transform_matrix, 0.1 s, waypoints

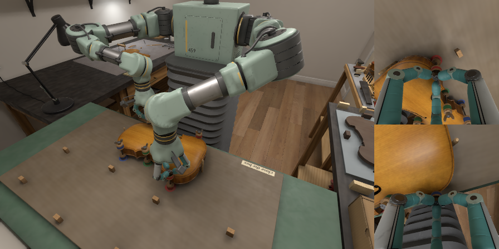R 362 -123 912, 0 1 -100, -76 -65 0, 10, tips 0 -13 131, 12 5 131, -11 6 132. L 560 111 915, 0 0 -100, 100 -7 0, 15, tips 0 12 133, 15 -9 133, -15 -9 133. Base. Camera 850 332 1392, -69 -37 -62, -47 88 0
right matrix: 0.648 -0.762 0.002 0.362 -0.762 -0.648 0.005 -0.123 -0.003 -0.005 -1.000 0.912; gripper: 0.010; thumb: 0.000 -0.013 0.131; index: 0.012 0.005 0.131; middle: -0.011 0.006 0.132
left matrix: 0.069 0.998 0.004 0.560 0.998 -0.069 -0.004 0.111 -0.004 0.004 -1.000 0.915; gripper: 0.015; thumb: 0.000 0.012 0.133; index: 0.015 -0.009 0.133; middle: -0.015 -0.009 0.133
base: 0.000 0.000 0.000

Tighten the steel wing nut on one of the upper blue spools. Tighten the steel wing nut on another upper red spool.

right matrix: 0.644 -0.765 -0.003 0.362 -0.765 -0.644 0.006 -0.124 -0.007 -0.001 -1.000 0.913; gripper: 0.000; thumb: 0.000 -0.004 0.125; index: 0.001 0.001 0.123; middle: 0.002 -0.002 0.122
left matrix: 0.069 0.998 0.003 0.561 0.998 -0.069 -0.004 0.111 -0.004 0.003 -1.000 0.915; gripper: 0.001; thumb: 0.000 0.006 0.128; index: 0.005 -0.002 0.125; middle: -0.003 -0.002 0.125
